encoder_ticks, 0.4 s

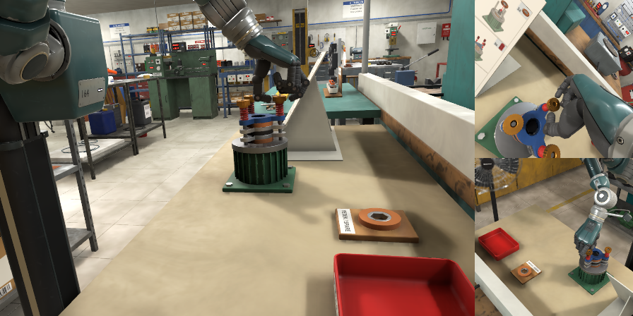R joints 137 29 -137 117 78 -48 87, 533 -66 169, 0 0 -100, 100 3 0, 20, tips 17 22 107, 17 71 108, 6 43 74, -10 40 66, -21 39 59. Torso joints 609. Base. Camera 484 -772 264, -6 96 -28, 100 5 -7
3609,2375,485,3377,2930,1507,3043,20,17,22,107,17,71,108,6,43,74,-10,40,66,-21,39,59,609,0,0,2048

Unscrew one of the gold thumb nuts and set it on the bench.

3505,2248,611,3252,3076,1096,3511,17,17,25,107,17,67,108,6,43,74,-10,40,66,-21,39,59,609,0,0,2048
